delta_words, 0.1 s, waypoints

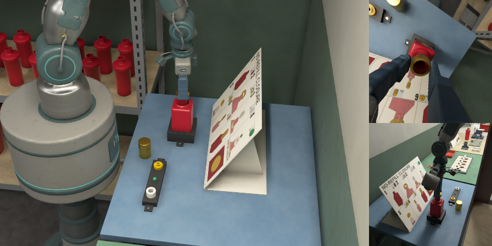R -5 966 1348, 0 99 15, -3 -15 99, 41. Base. Camera 1955, 0 64 77, 100 0 0

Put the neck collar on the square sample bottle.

R down 21 tipaway 0 close 3 B501501500
